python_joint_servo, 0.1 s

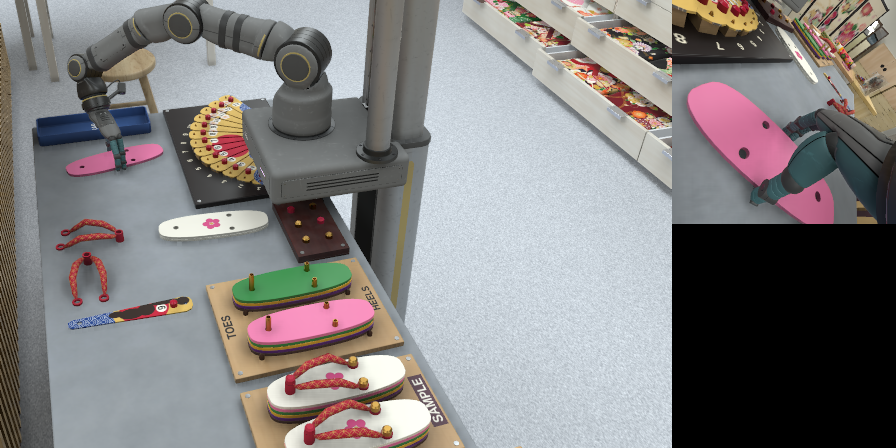R joints 34 73 2 54 24 83 -146, 464 -188 -1, 0 2 -100, -22 97 2, 77, tips 13 -5 104, 18 85 105, 3 84 105. Torso joints 589. Base. Camera 495 1445 984, -28 -75 -60, -95 31 5
arm.servo_j([0.598, 1.268, 0.026, 0.944, 0.417, 1.450, -2.542])
arm.gripper.move(0.077)
arm.move_thumb(0.013, -0.005, 0.104)
arm.move_index(0.018, 0.085, 0.105)
arm.move_middle(0.003, 0.084, 0.105)
torso.move(0.589)
base.move(0.000, 0.000, 0.000)

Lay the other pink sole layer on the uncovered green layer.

arm.servo_j([0.599, 1.257, 0.027, 0.951, 0.417, 1.453, -2.541])
arm.gripper.move(0.060)
arm.move_thumb(0.012, 0.001, 0.104)
arm.move_index(0.018, 0.082, 0.105)
arm.move_middle(0.004, 0.084, 0.105)
